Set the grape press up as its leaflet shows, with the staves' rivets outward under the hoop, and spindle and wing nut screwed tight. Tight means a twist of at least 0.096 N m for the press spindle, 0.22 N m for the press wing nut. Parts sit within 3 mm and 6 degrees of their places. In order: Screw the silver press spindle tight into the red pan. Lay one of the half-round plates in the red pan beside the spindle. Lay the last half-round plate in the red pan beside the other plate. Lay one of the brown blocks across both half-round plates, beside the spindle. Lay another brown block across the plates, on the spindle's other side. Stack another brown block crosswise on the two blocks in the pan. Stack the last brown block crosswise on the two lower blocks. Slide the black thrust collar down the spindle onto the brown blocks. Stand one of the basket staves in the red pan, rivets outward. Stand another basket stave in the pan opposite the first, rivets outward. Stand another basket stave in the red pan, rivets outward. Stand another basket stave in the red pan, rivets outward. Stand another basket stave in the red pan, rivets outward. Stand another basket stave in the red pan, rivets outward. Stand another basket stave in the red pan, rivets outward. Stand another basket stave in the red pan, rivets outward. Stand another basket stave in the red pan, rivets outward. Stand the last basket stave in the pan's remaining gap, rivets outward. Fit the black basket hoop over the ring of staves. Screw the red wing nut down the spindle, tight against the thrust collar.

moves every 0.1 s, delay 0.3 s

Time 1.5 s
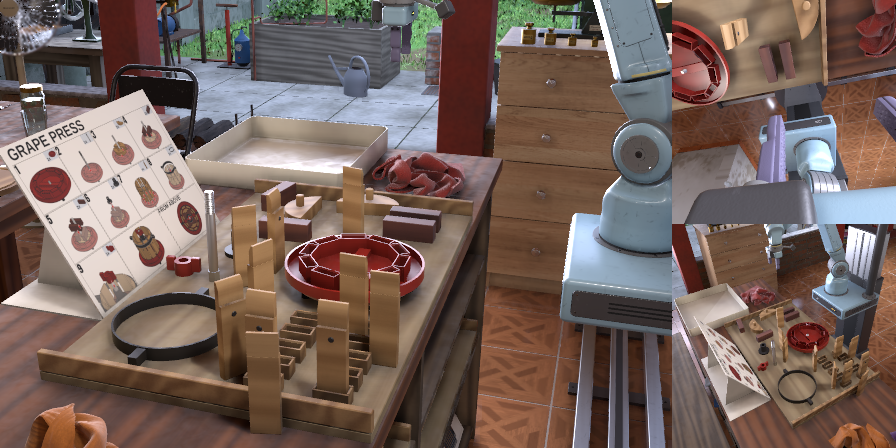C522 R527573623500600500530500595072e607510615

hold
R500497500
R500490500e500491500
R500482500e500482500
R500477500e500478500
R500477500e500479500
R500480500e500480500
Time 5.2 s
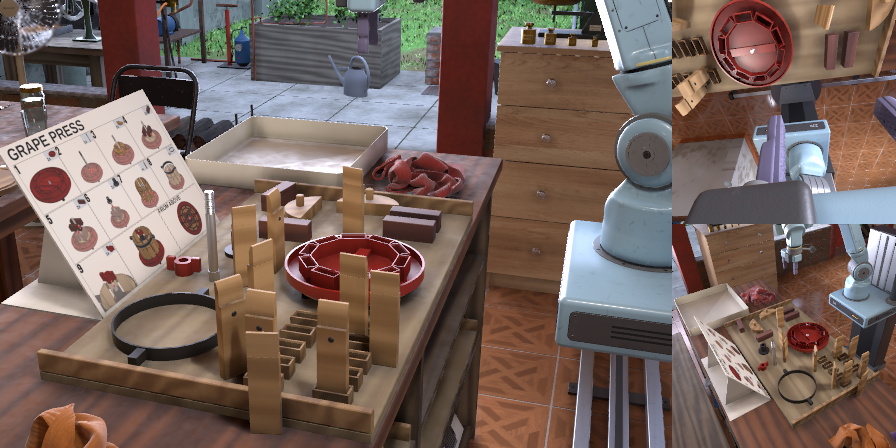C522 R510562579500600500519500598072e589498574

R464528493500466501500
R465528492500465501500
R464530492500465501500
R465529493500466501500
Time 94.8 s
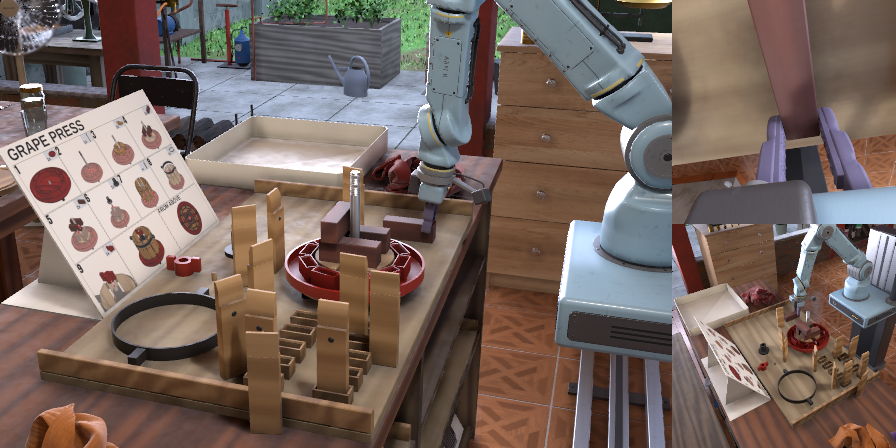C522 R541646601488599504531500595027e555519572

R499476498500498500500
R499465496500496500500
R497458494500493500500
R494454491500489500500e526477463
R492452487500485500500
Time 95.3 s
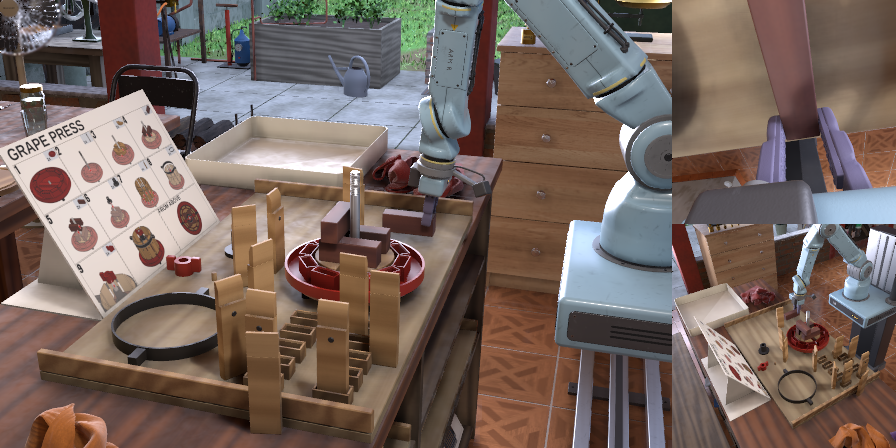C522 R540641600488599503530500595027e558515568

R490454482500480499500
R489455480500475500500
R487459477500472500500
R485460474500470500500
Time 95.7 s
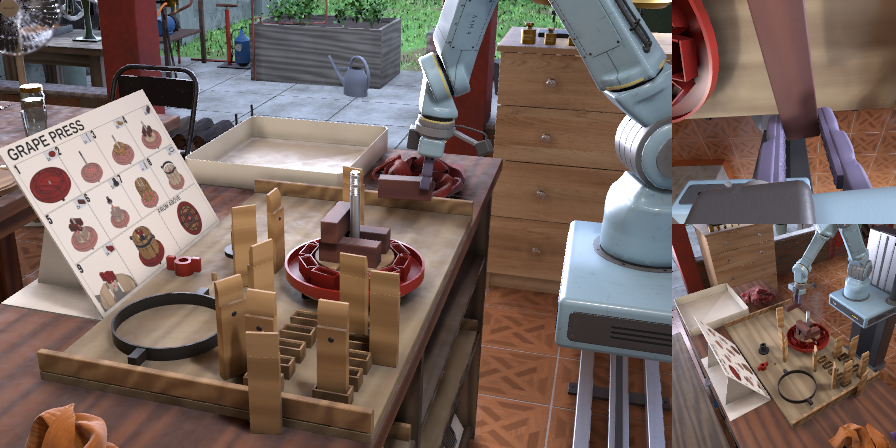C522 R538621596487599501514500599027e570505554

R485465473500469500500
R484468473500468500500
R484473473500468500500
R485478472500468500500
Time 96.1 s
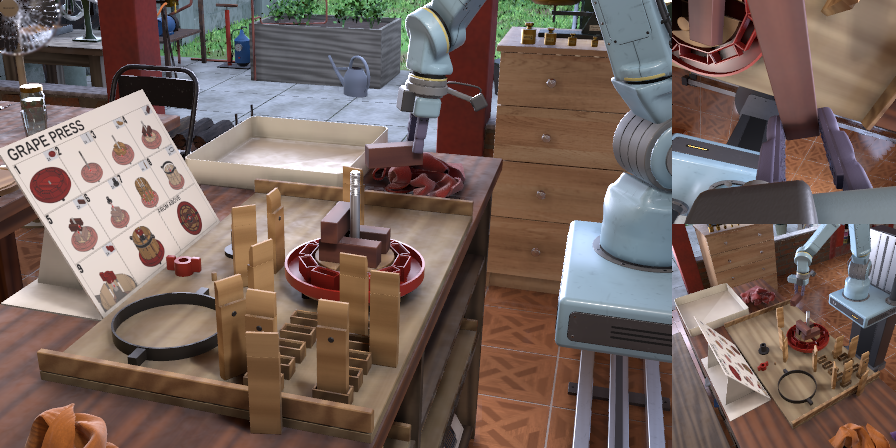C522 R533602586488599497473500596027e586497549

R486486473499469500500e499500495
R485493473499469500500
R487509477500473500500
R490524481500477500500
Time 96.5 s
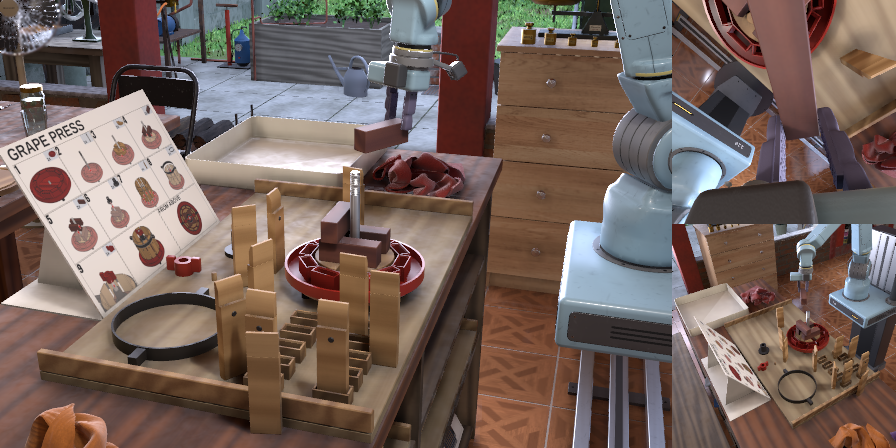C522 R527591575491599493435500576027e592495548

R493538488499485500500
R496547494500493500500
R499549498500498501500
R500547499e469517499
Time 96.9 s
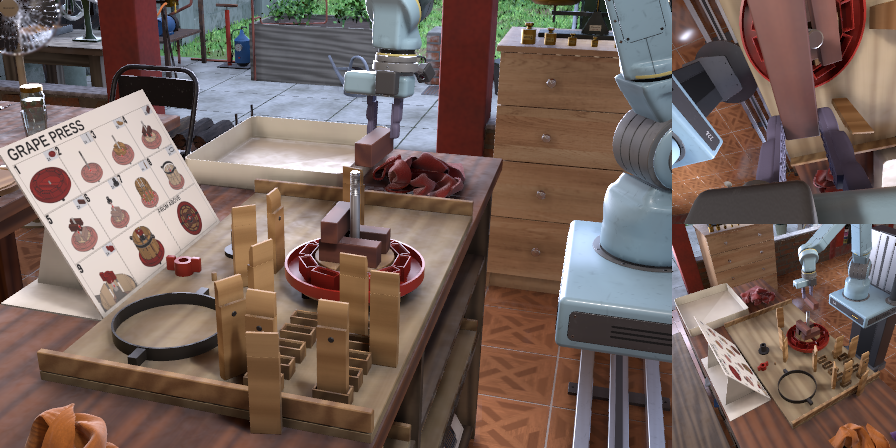C522 R521593563496599489407500537027e586497546

R500537501
R500525501
R501512500500500500500
R501504500
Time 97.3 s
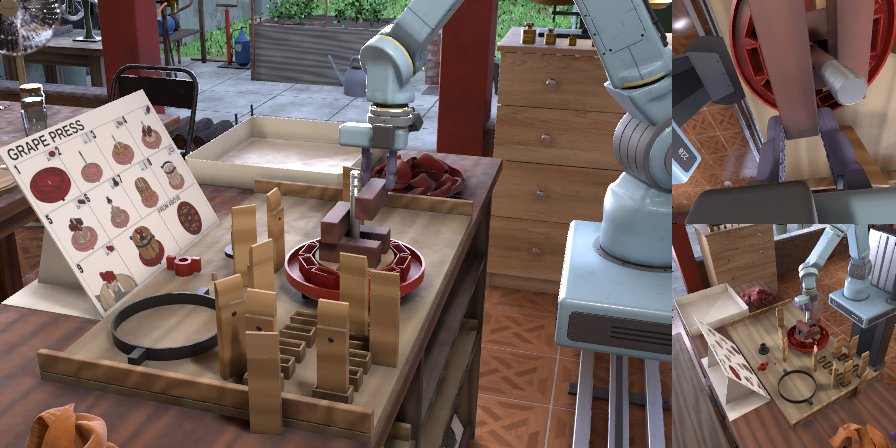C522 R520614562496599488405500530027e572504545

hold
hold
R500502501
R501505501
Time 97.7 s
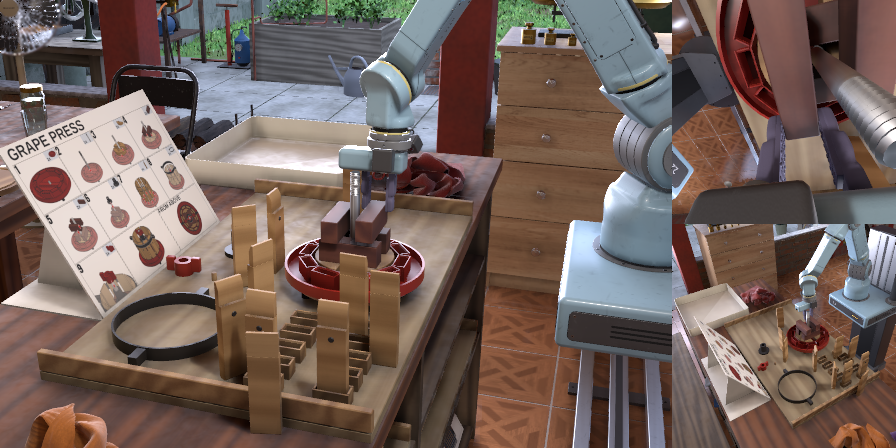C522 R520621562496599488405500530027e567507546

R501505500
R500504500
hold
hold
hold
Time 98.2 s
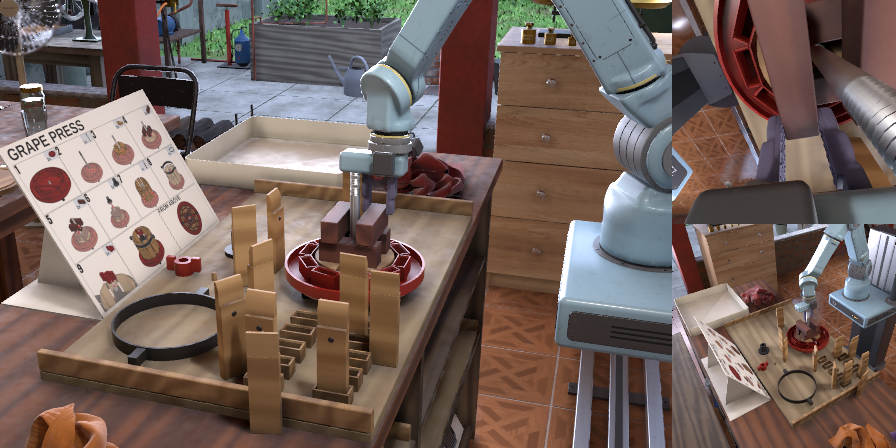C522 R520623562497599488405500530027e566508546

R500501500500500500510
R500501500500500500508
hold
hold
hold
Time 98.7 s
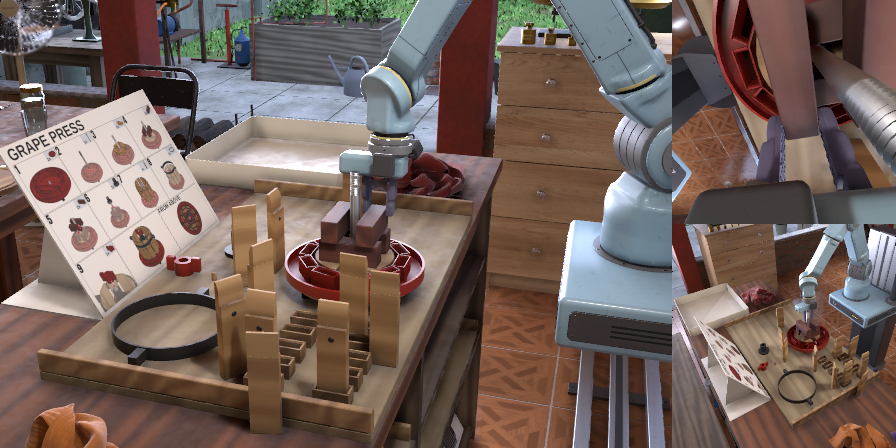C522 R520623562496599488405500530029e566508546

hold
R500497500
R501494500
R501491500
R500490500
R495488501500502500500
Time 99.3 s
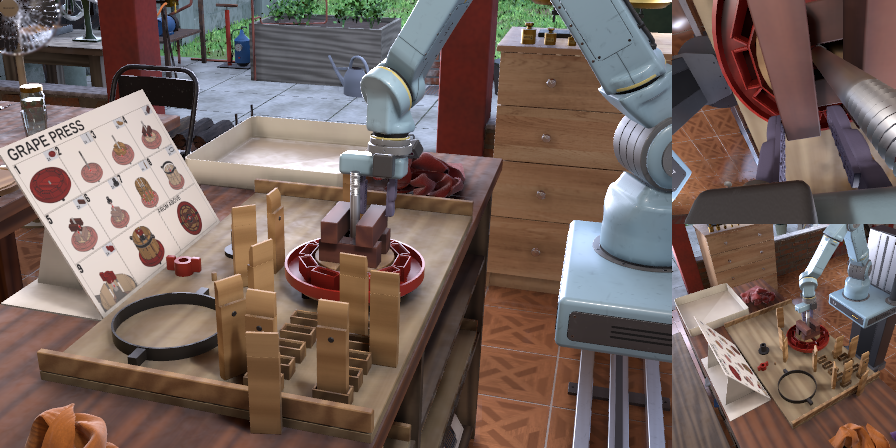C522 R520623562496599488405500530035e566508546

R489486504501504500500
R478488510503509499500
R467492515504514498511e482513489
R459495518504516497500e474520488
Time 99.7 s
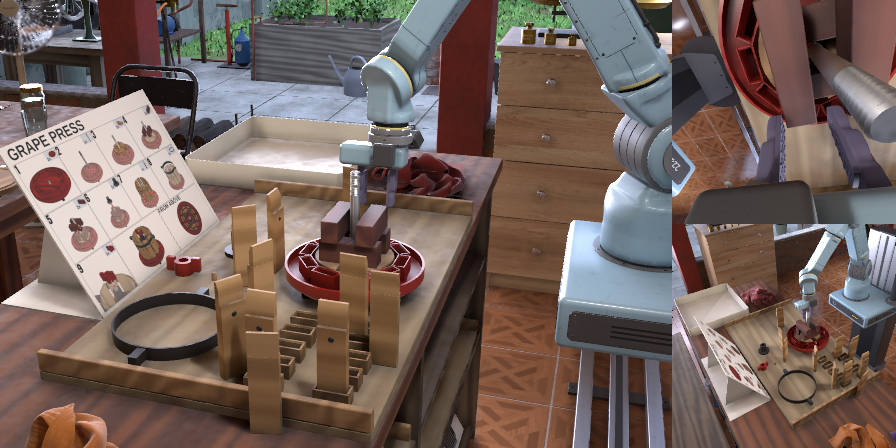C522 R519619562496599488405500532035e569506546

R458496519505516497500e471524490
R457497520505517497500e469526493
R457497519504518497500e468529496
R457497519504518497500e468532499
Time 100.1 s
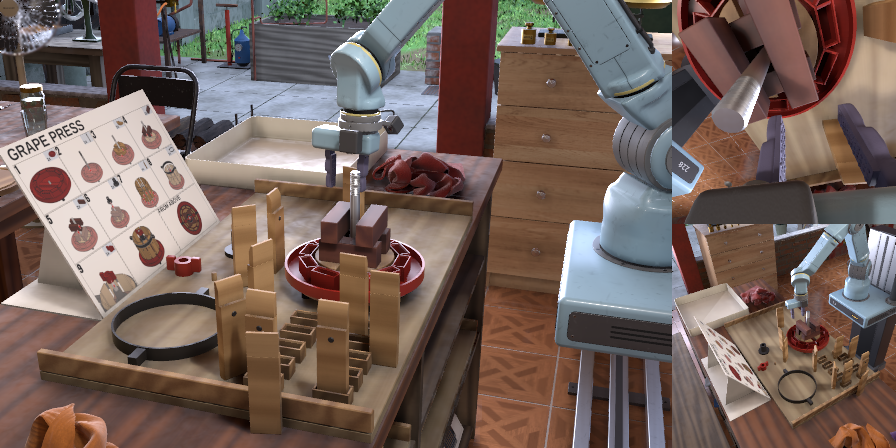C522 R506614568497600494413500549046e562511542

R457498520504517496500e468537504
R458503519504517496500
R459508518503517496500
R463518516503515496500
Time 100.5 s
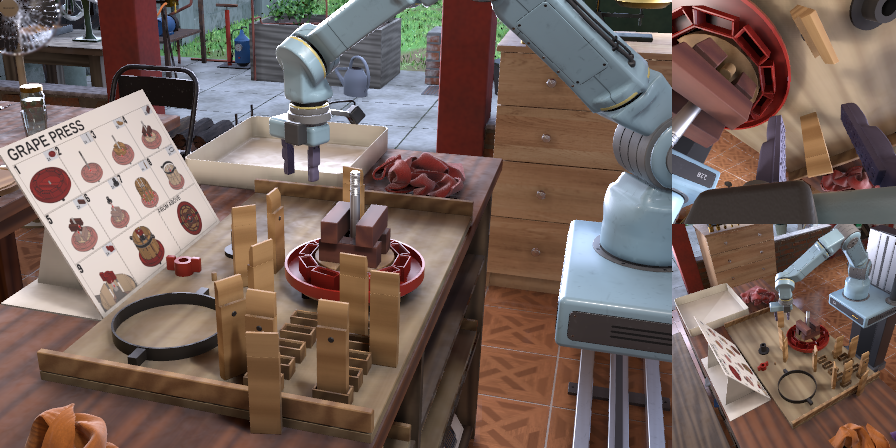C522 R487612577502600501429500570046e548524540

R467530516502513497500
R477542510501509498500
R490546505
R497538501e491524499
